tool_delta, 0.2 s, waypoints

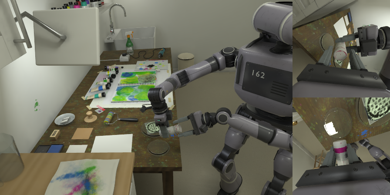R 45 675 810, 18 98 -3, 23 -1 97, 36. L 101 644 795, -88 42 21, -27 -81 52, 54. Camera 1547, -4 51 86, 100 8 0

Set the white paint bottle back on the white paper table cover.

R500500499500500500494 L500500500499499557500
